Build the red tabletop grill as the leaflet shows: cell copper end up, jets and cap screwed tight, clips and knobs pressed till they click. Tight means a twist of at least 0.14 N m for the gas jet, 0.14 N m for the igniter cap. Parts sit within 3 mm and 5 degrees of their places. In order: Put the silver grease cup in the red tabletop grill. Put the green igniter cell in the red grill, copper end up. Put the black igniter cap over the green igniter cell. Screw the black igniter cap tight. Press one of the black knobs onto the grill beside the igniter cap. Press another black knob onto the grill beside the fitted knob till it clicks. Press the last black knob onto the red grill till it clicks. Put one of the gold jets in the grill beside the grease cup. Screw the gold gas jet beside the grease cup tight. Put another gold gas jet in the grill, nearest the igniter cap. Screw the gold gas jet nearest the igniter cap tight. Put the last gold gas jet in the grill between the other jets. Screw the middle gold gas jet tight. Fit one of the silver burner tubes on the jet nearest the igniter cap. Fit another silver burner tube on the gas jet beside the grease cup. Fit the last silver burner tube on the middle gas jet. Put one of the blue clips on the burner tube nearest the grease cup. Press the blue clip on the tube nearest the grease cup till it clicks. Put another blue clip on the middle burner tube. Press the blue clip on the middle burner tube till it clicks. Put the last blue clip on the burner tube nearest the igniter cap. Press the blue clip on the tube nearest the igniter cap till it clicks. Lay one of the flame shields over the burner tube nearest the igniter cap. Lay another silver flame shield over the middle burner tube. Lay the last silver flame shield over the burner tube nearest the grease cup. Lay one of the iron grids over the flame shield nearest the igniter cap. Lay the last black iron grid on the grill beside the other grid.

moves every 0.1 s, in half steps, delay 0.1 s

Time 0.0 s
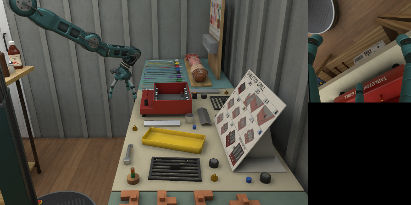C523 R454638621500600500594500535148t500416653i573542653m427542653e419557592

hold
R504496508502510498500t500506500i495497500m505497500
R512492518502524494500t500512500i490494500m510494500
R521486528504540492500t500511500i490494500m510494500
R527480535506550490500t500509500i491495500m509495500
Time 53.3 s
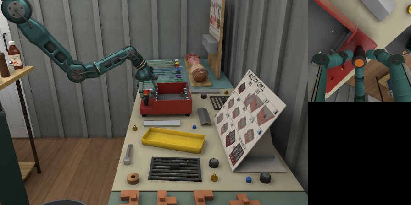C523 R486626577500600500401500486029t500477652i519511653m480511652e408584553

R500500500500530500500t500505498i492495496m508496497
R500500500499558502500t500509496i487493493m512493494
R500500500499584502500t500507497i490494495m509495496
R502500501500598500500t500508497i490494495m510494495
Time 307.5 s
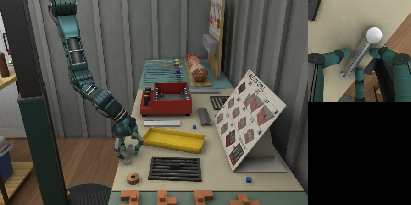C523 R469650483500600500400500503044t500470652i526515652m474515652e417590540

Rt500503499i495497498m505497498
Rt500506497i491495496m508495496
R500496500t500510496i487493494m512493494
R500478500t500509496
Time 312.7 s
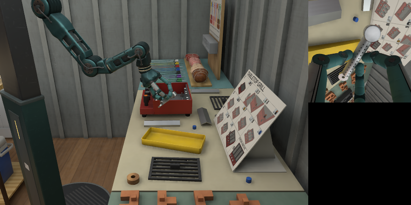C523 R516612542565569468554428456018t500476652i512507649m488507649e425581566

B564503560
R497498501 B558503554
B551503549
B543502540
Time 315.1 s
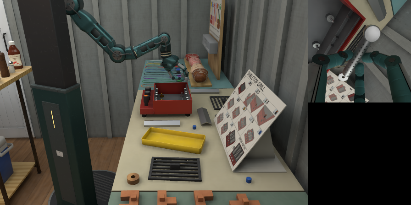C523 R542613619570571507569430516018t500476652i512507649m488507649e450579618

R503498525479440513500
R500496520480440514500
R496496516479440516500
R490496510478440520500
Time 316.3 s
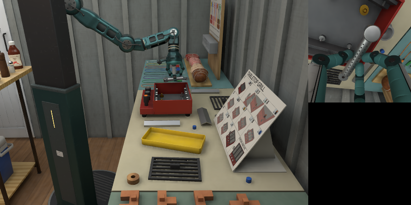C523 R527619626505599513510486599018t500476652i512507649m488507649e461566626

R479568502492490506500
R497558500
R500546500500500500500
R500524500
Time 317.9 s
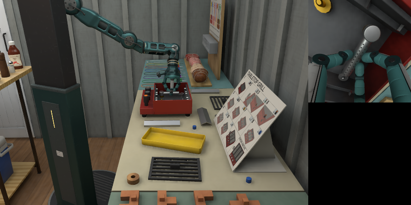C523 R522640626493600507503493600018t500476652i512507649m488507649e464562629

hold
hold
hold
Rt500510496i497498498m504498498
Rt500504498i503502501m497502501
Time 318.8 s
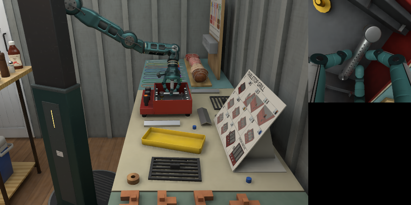C523 R522640626493600507503493600038t500472652i523513652m477513652e464562629

Ri502501500m498501500
R500500494
R500490494
R500468497
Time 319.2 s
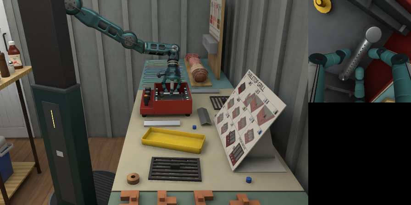C523 R522640625493600507503493600041t500471653i525514652m475514652e464562629

R500442500
R500420500
R493418513493490496500
R482430536481474488500
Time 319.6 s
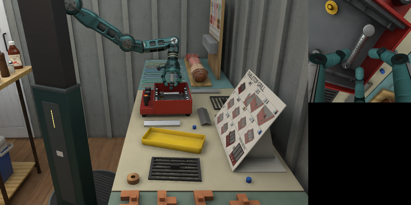C523 R522627625494600507503493600041t500471653i525514652m475514652e461566629

R460452564471462481500
R442468589469460478500
R430482602469460478500
R424490602473462479500
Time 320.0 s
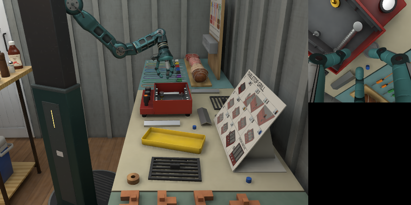C523 R512617641511598485475517595041t500471653i525514652m475514652e443580640

R420496598476464482500
R418496596477466483500
R417496595480466483500
R414494592481464485500
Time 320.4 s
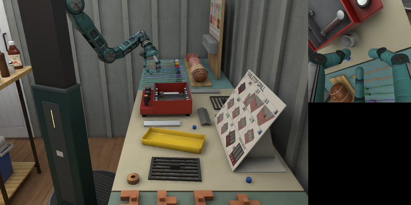C523 R496616661529592475456537582041t500471653i525514652m475514652e425588647

R412492588483464486500
R410490585484464488500
R412490579486464489500
R416488572487464490500
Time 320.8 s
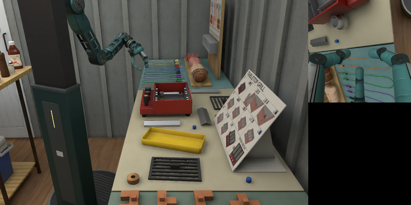C523 R479614677544586473443549565041t500471653i525514652m475514652e414590649

R425488564491468492500
R433488552493474493500
R454492536494482497500
R478496517
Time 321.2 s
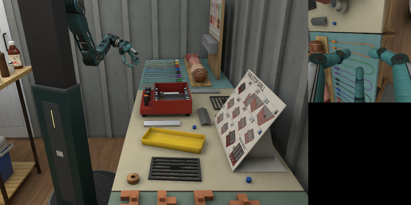C523 R464611690555581478433558547041t500471653i525514652m475514652e404592650

R496500504500498500500
hold
hold
hold
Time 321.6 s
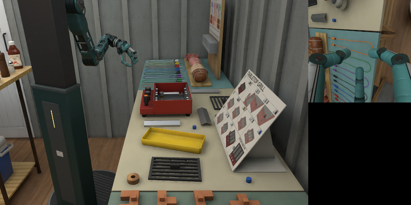C523 R463611691555581479433558546041t500471653i525514652m475514652e403592650

B499500499
B494500494
B484500485
B471501475
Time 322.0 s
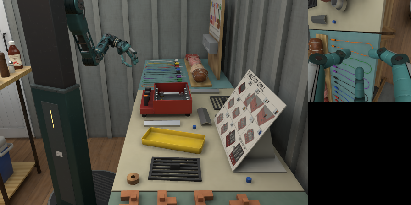C523 R465611687554581476434558548041t500471653i525514652m475514652e404592647

R500496492 B459501469
B450501462
B443501454
R497498498 B437502445
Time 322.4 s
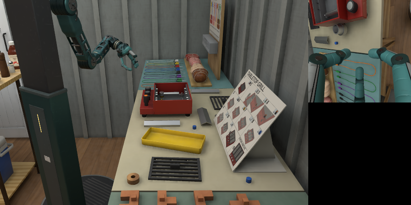C523 R466611663551581471440558555041t500471653i525514652m475514652e401592633

R500500500 B433502440
B432502438
B433502438
B437502438
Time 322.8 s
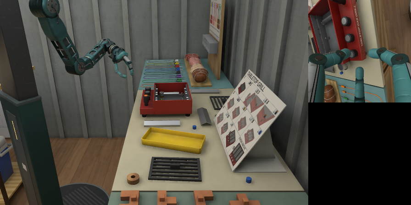C523 R460611624545581463450558565041t500471653i525514652m475514652e392592607

B443502443
B451502451
B460501461
R503502505 B471500472
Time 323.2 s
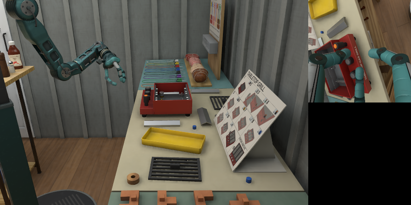C523 R450610589539581456462558572041t500471653i525514652m475514652e378592582

R503502505 B483500483
B495500491
R505504505 B506500492
B515500486
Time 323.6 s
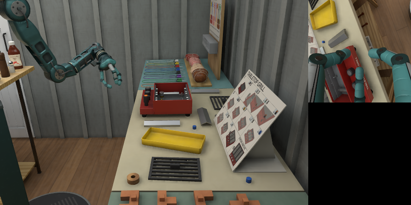C523 R447610584538581455464558573041t500471653i525514652m475514652e375592578

B524499477
B532499468
B539498462
B546498457
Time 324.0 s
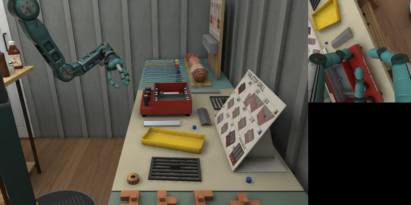C523 R459610583534581452469558576041t500471653i525514652m475514652e384592581

B553497453
B559497449
R504502498 B564496445
B568496441
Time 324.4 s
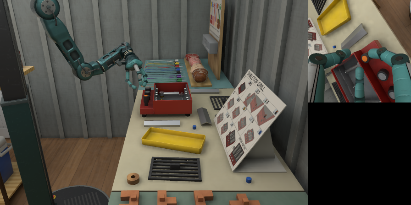C523 R486611575526581447482558580041t500471653i525514652m475514652e415592585

B571496439
R502500498 B572495437
B573495435
B573495437
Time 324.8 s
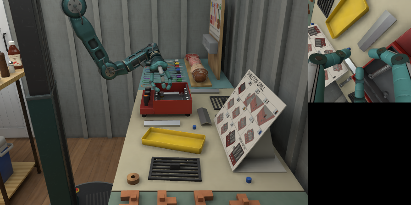C523 R512611562517581443495558581041t500471653i525514652m475514652e439592585

B573496439
B570496440
B567496442
B562496445
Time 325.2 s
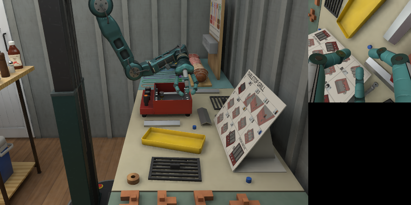C523 R540611544506581441510558581041t500471653i525514652m475514652e472592580

B557497450
B551497456
B545498462
B538498468
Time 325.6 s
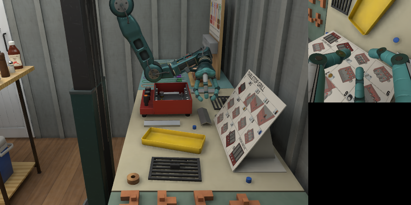C523 R558611526498581441522558579041t500471653i525514652m475514652e497592571

R496498502 B530499476
R496498502 B521499482
R498498504 B512499490
hold
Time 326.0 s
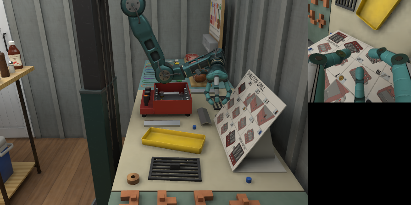C523 R566611517494581442527558577041t500471653i525514652m475514652e510592565

hold
hold
hold
hold
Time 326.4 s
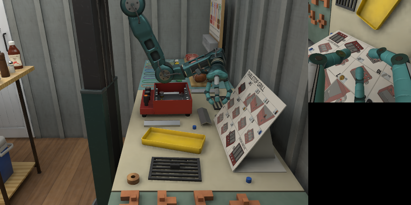C523 R566610518494581441527558577041t500471653i525514652m475514652e511592565

hold
hold
hold
R503506533506488499500t500499500i501501500m499500500 B500500500
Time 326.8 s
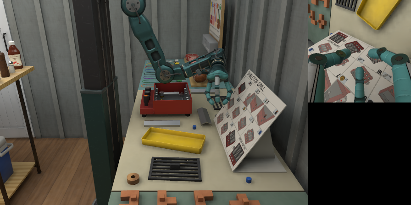C523 R566611517494581442527558577041t500471653i525514652m475514652e511592564

R508514568513476499500t500496500i503502500m497502500
R511522596518468499500
R512524609520464498500
R514526617521462497500
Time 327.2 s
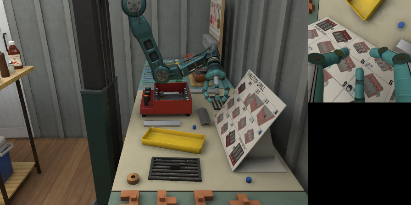C523 R568614532504586449514550586047t500468653i527516652m472516652e507593567

R518528620521462497500
R527532619520468498500
R537534616518474499500
R551536609520484502500
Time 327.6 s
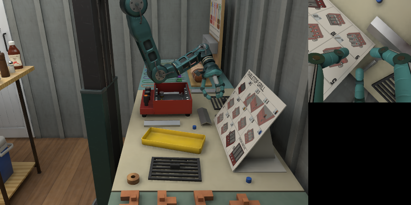C523 R573620557517592464492538592049t500467653i528516652m472516652e503594572

R566538598519492505500
R582540575521500508500
R590544546522508510500
R589540512521514511500
